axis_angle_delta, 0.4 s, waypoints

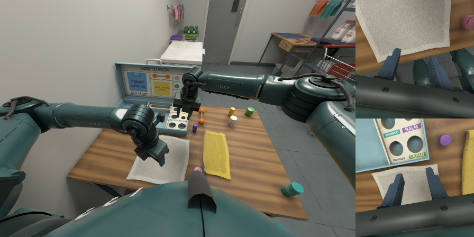R 526 42 157, 12 14 -98, 0 -99 -14, 40. L 302 119 145, 4 -5 -100, -47 -88 3, 50. Base. Head 8 45. Camera 110 11 555, 70 10 -71, 14 -99 0

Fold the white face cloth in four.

right position: -3.4 7.2 -1.7; rotation: 0.98 -0.07 0.21 1.7
left position: -2.0 1.7 0.0; rotation: -0.07 0.05 1.00 27.9; gripper: 4.3
base: 0.0 0.0 0.0
head: 0.1 0.0
